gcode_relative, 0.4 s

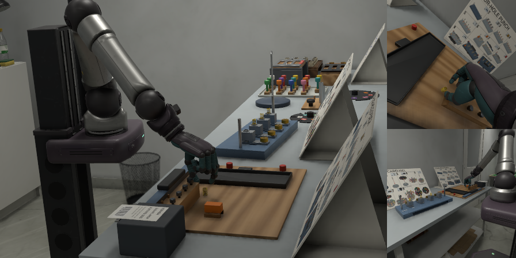R 445 -363 53, 7 0 -100, 99 -13 7, 13, tips 15 27 125, 15 67 125, 6 43 74, -10 40 66, -21 38 59. Base. Camera 717 -1793 568, -19 95 -25, 98 18 -6

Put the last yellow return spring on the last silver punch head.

G91 G1 X-0.1 Y-0.6 Z-2.6 A0.0 B0.0 C0.0 S12.6
